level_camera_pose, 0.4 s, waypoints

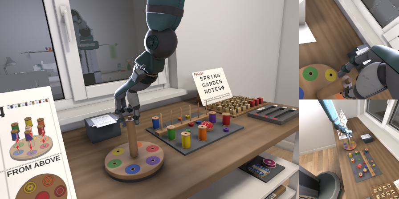R -73 187 477, 0 100 0, -81 0 58, 2, tips 3 34 125, 30 57 125, 7 45 70. Base. Camera 323, -2 26 97, 100 9 0
R482547369500600500419500558002t500500500i500500500m500500500 B500500500

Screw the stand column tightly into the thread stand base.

R482547369500600499419501558000t516511496i491488494m500500499
